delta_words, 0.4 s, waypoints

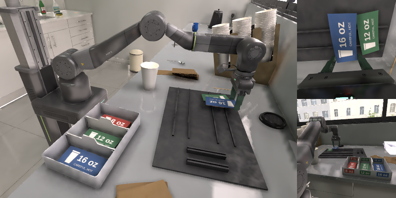R 386 397 600, 5 100 -1, 18 0 98, 69. Base. Camera 448, 2 55 83, 100 -4 0

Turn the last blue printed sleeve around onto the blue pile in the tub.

R left 26 up 80 near 11 cw 22 tipright 1 close 2 B500500500
